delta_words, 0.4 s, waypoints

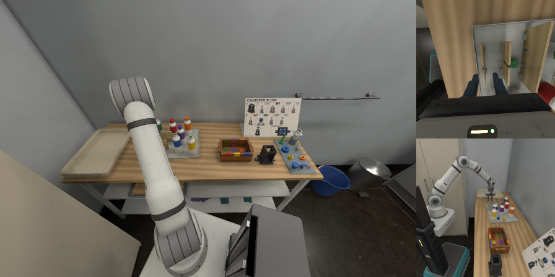R -332 620 624, -1 100 -1, -9 1 100, 33. Base. Head -72 43. Camera 750, 0 68 73, 100 0 0

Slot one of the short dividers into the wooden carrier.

R left 12 down 60 near 6 cw 1 B500500500
